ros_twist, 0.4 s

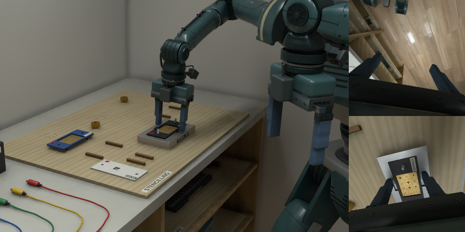R 300 -401 44, 3 -3 -100, -63 77 -5, 66. L 342 238 245, 0 0 -100, 0 100 0, 110. Base. Camera 819 887 567, -36 -87 -34, -93 37 2

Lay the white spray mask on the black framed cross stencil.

right_twist: {linear: {x: 0.036, y: 0.031, z: 0.080}, angular: {x: 0.01, y: 0.00, z: -0.28}}
right_gripper: {position: 0.072}
left_twist: {linear: {x: 0.000, y: 0.000, z: 0.000}, angular: {x: 0.00, y: 0.00, z: 0.00}}
left_gripper: {position: 0.110}
cmd_vel: {linear: {x: 0.000, y: 0.000}, angular: {z: 0.000}}
